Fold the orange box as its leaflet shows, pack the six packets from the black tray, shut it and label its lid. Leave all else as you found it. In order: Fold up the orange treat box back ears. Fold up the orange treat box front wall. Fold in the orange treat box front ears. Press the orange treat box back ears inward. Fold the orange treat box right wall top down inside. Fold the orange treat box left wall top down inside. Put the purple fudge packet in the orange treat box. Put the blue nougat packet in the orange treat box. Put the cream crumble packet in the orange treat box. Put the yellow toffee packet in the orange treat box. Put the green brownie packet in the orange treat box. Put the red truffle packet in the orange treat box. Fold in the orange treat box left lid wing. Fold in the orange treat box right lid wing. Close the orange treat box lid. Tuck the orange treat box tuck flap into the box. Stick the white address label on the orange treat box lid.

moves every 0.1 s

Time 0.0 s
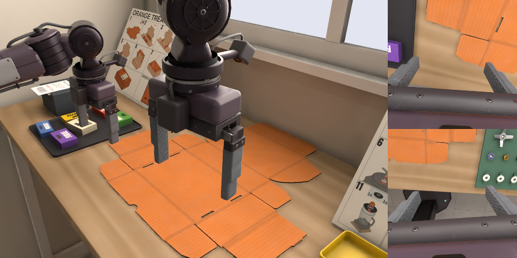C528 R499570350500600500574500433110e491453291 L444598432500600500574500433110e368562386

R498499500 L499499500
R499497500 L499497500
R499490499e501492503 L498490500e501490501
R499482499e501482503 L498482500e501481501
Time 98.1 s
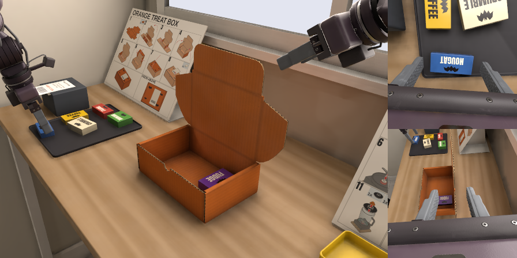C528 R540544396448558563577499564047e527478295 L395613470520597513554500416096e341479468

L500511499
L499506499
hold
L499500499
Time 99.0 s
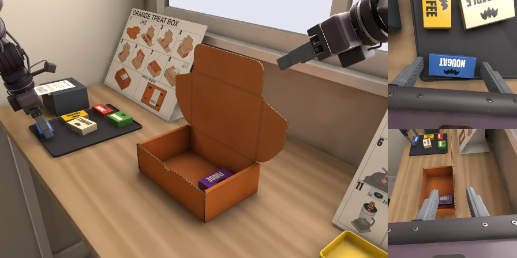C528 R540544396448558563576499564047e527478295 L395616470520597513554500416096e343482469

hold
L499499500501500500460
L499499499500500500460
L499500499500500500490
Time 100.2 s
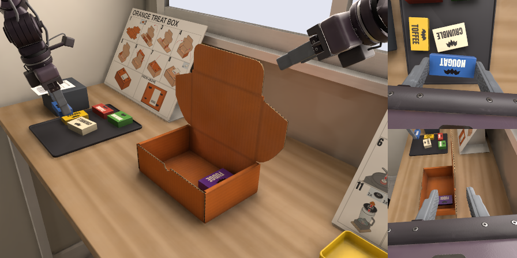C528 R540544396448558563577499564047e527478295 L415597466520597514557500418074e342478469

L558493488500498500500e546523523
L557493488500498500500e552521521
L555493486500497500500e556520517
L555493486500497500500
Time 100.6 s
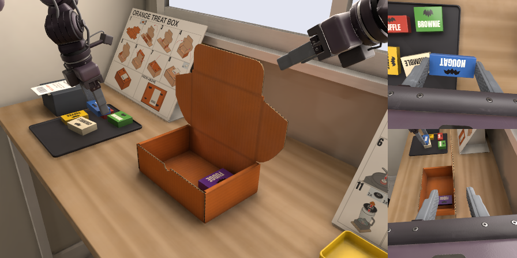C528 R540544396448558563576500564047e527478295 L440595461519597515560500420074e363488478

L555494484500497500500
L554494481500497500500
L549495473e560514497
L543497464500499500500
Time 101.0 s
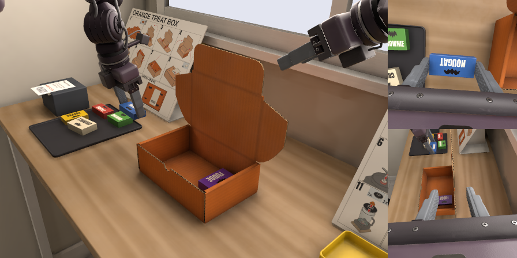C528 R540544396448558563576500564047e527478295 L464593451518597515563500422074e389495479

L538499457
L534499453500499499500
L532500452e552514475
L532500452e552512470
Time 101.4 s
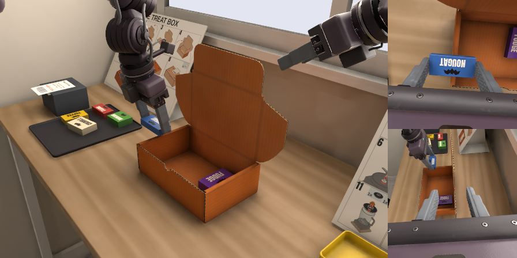C528 R540544395448558563576499564047e527478295 L480593430519597516564500423074e412502471

L532500452e549511466
L531502453500499500500e544511463
L527513459e535512462
L521527467e524514465
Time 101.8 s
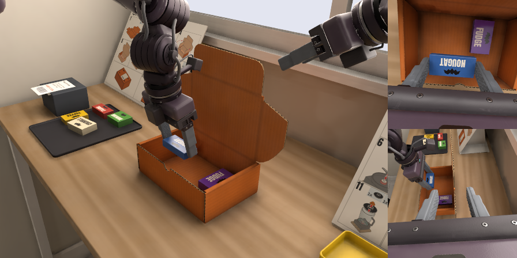C528 R540544395447557563576499564047e527478295 L493597411518597516565501424074e431507455

L511542482e506523474
L502549495e495526482
L497537502
L497519503
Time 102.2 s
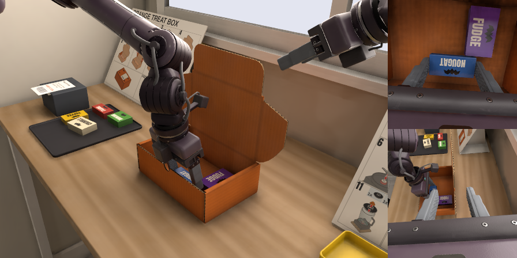C528 R540544396448558563576499564047e527478295 L495614408518597516565500424074e432516446

L498508502
L498504500
hold
hold
hold
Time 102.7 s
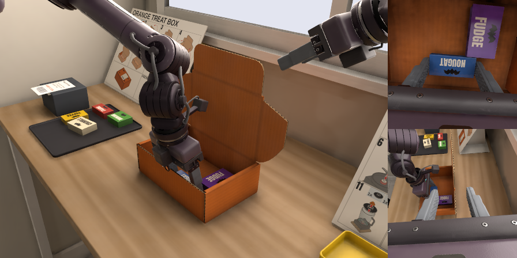C528 R540544396448557563576499564047e527478295 L495616408519597516564500423074e432517446

L498501500500500500514
L498501500500500500511
hold
hold
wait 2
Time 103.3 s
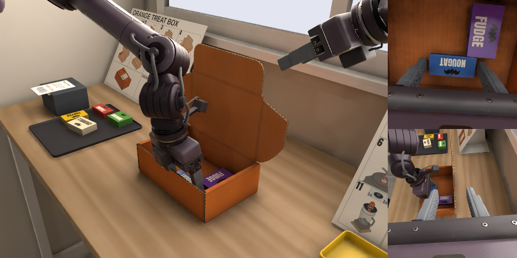C528 R540544396448557563576499564047e527478295 L495616408518597516564500423085e432517445

L498494501
L498472501
L497451502e501485514
L491449513500503500500
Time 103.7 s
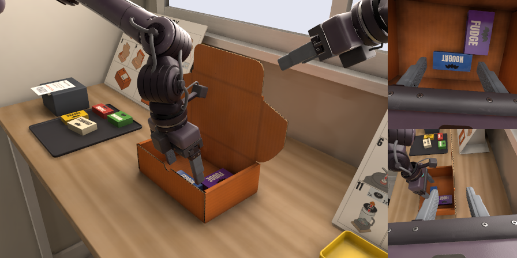C528 R540544396448557563576499564047e527478295 L495605408519597516564500423085e432514449

L482459525500507500500
L472476539500510500500
L466491548500512500500
L464497551500513501500e452481538
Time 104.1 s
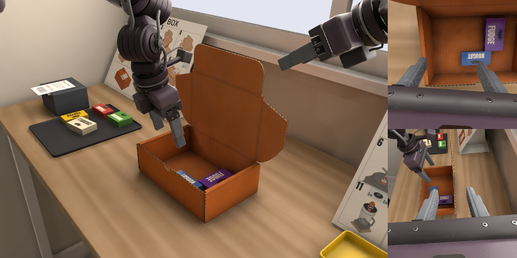C528 R540544395447557563576499564047e527478295 L486594421521597514555500416085e417507465

L464498551500514501500e450478533
L464498549500514500500e447478527
L463499547500515500500e445478521
L458500544500519500500e443478514
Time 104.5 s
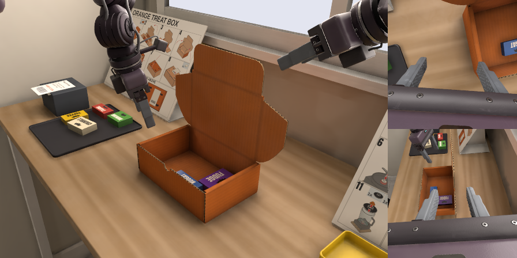C528 R540544396448557563576499564047e527478295 L469593446523597508533500406085e394497478

L453502539500524500500e442478508
L449504533500529500500
L446505529500533500500
L445506526500535500500
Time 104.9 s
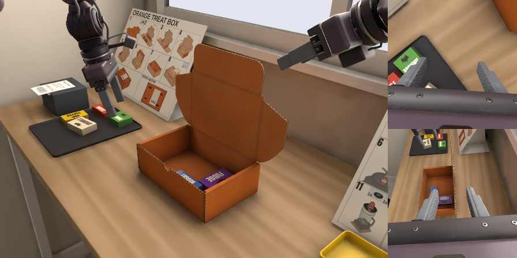C528 R540544396448558563576499564047e527478295 L447595461524597498491500400085e368488479

L444506525501535500500
L444506525501535500500
L448506523500533500500
L468504515500520500500
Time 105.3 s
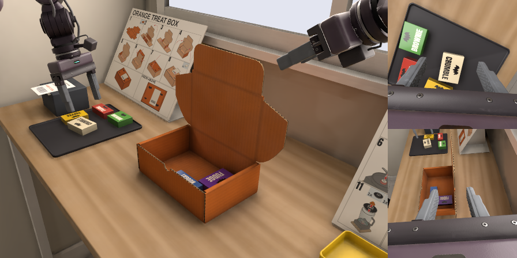C528 R540544396448558563576499564047e527478295 L423598472520597487443501418085e352482474

L489501504500507500500
L499500499
hold
L500500499500500500487
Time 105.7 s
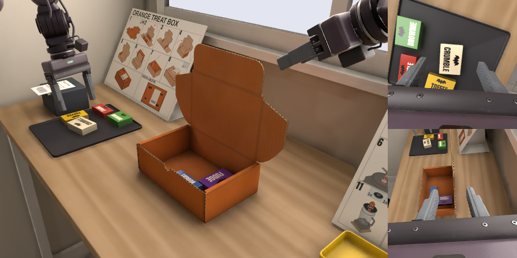C528 R540544396448558563576500564047e527478295 L420598473519597485438500422085e351481474

L499506500
L499513501
L500516501
L500517501
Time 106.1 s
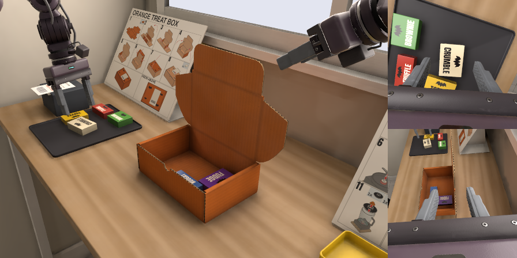C528 R540544396448558563576499564047e527478295 L420603473519597485438500422072e353483475

L501521500e516510505
L499524499e517510505
L499520499
L499515499
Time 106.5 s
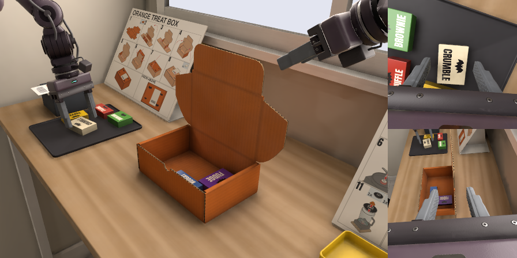C528 R540544396448558563576499564047e527478295 L421613474519597485438500422072e359487476

L499509499
L499504499
hold
hold
hold
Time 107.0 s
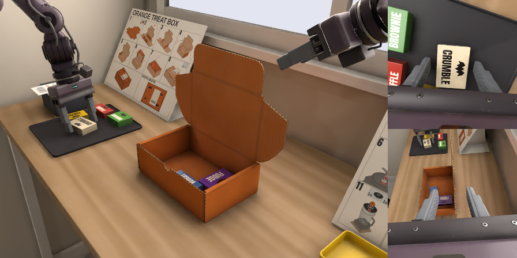C528 R540544396448558563576499564047e527478295 L421615474519597485438500422072e361489476

hold
L499499500
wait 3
L499499499500500500460
L499499499500500500460
L500500500500500500460
L500500500
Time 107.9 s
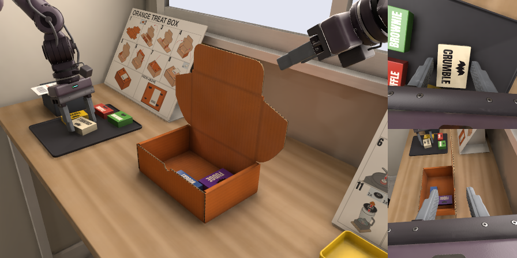C528 R540544396448558563576499564047e527478295 L420615474519597485438500422062e361489476

L499499499500500500460
L499499499501500500460
L499499499501500500490
L499499499500500500490
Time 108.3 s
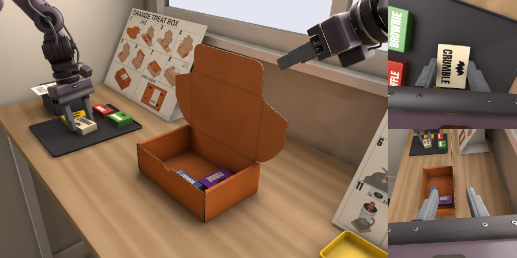C528 R540544396448558563576499564047e527478295 L420615474519597486438501422048e360489476

L500487499500499500490
L503464498500498500500
L513455494500490500500
L529463486500476500500
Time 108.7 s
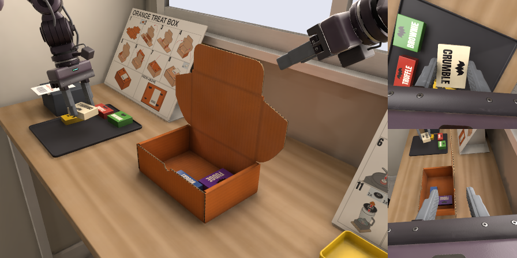C528 R540544396448558563576499564047e527478295 L425601472521597488448501415048e355483475

L542475481500465500500
L549485479500460500500e527510509
L551490477499459500500e539513511
L550491477499459499500e547515509
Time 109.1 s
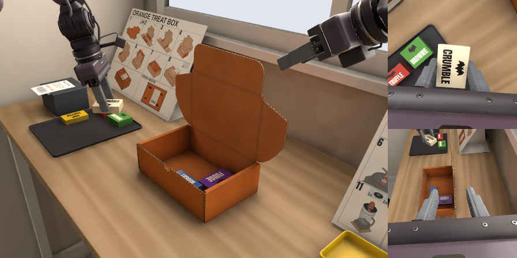C528 R540544396448558563576500564047e527478295 L446595463524597501505500400048e365487478

L548491476500462499500e552519505
L546492473500466500500e559522500
L544495469500474500500e562521495
L543497466500483500500e561519489
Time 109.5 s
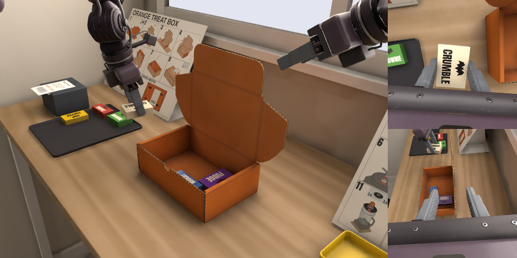C528 R540544396448558563576499564047e527478295 L467592451521597512548500412048e389495479

L542499464500489500500e558518484
L540500462500491500500e556516479
L539500462500493500500e553514475
L539500462500493499500e550512470
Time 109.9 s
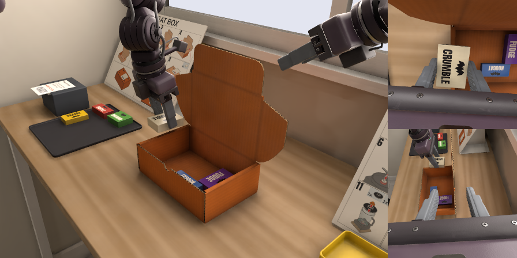C528 R540544396448558563576499564047e527478295 L483593437519597514558501418048e413502470

L537508467500494499500e544512468
L533521477500495500500e535513468
L524536488500497500500e523515472
L511547497500499499500e510518478
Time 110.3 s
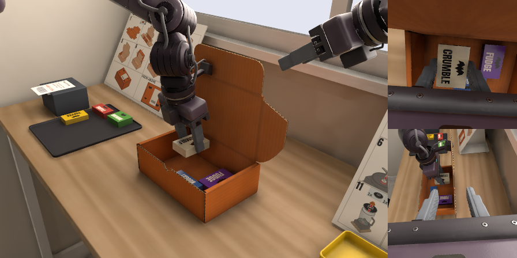C528 R540544395448557563577499564047e527478295 L498602426517597516564501423048e429508456

L502543502e503516485
L498526503
L498512502
L498505500
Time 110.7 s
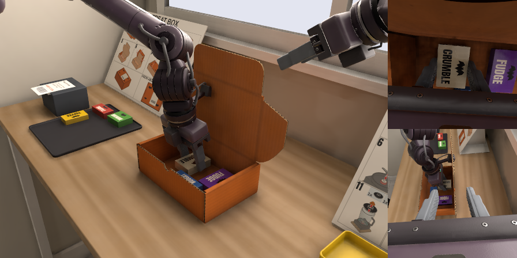C528 R540544396448558563576499564047e527478295 L499615426519597516564500423048e429513452

L498502499
hold
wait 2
L499500501500500500515
L499500501500500500511
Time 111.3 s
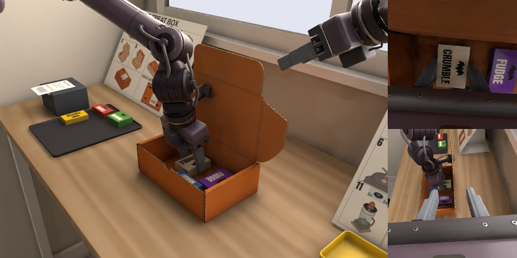C528 R540544396448557563576499564047e527478295 L499616426519597516564501423048e430513452

hold
hold
hold
hold
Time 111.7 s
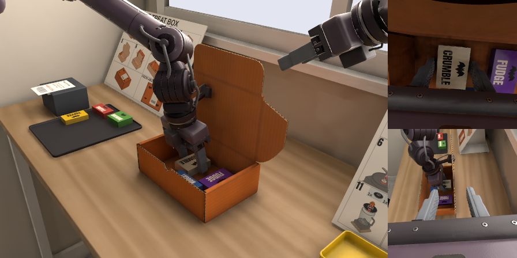C528 R540544396447557563576500564047e527478295 L500616426518597516564501423059e430513452

hold
hold
L498486500
L497462499
L491450501e495482518
